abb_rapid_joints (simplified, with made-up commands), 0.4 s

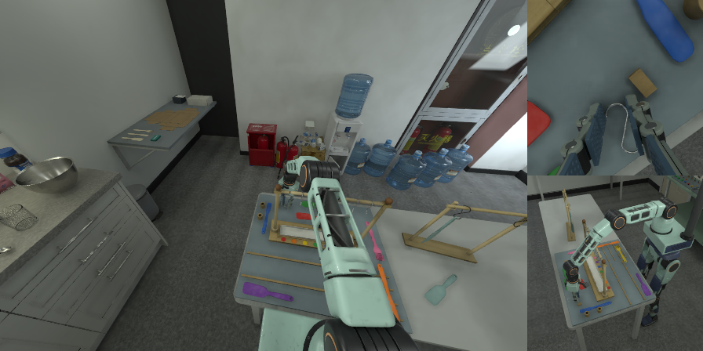R joints -9 79 6 51 -7 50 41, 663 133 783, 0 0 -100, 44 90 0, 27. Torso joints 455. Base. Camera 0 149 1598, 73 13 -67, 17 -98 0
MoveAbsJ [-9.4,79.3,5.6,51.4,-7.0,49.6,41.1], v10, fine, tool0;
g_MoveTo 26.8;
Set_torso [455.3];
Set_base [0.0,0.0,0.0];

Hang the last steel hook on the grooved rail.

MoveAbsJ [-9.0,78.0,6.0,52.9,-6.7,49.3,40.6], v20, fine, tool0;
g_MoveTo 24.3;
Set_base [0.1,0.0,0.0];
